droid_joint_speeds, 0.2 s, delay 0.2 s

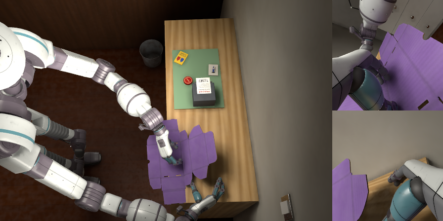R joints 48 16 11 56 87 -66 -17, 842 -279 832, 8 93 -36, 99 -3 14, 119, tips 21 -14 152, 30 129 154, 6 131 155. L joints 51 17 -50 98 36 -54 -45, 701 -127 825, 55 -2 -84, -6 100 -6, 55, tips 22 -21 153, 30 -97 155, 6 -96 155. Torso joints 504. Base. Camera 687 -597 2393, -2 42 -91, 100 -2 -3

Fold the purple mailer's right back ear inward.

[-0.18, 0.08, -0.05, 0.43, -0.12, 0.00, 0.33, 0.00, 0.000, 0.000, 0.000, 0.000, 0.000, 0.000, 0.000, 0.000, 0.000, 0.00, 0.00, 0.00, 0.01, -0.01, -0.01, 0.01, 0.57, 0.000, 0.000, 0.000, 0.000, 0.000, 0.000, 0.000, 0.000, 0.000, 0.000, 0.000, 0.000, 0.00]
